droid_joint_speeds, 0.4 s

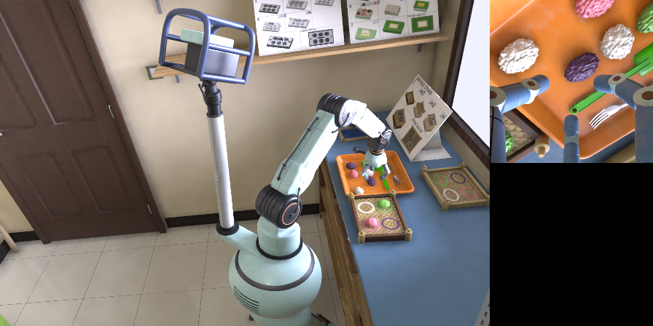R joints 8 41 89 14 37 6, 579 -56 77, 14 11 -98, 90 -42 9, 56, tips 0 -36 146, 31 18 147, -31 18 146. Torso joints 296. Base. Camera -710 -619 1181, 55 60 -58, 66 -74 -14

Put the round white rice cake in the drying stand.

[-0.16, 0.21, -0.40, -0.32, 0.24, 0.68, 0.61, 0.000, 0.000, 0.000, 0.000, 0.000, 0.000, 0.000, 0.000, 0.000, 0.000, 0.000, 0.000, 0.000]
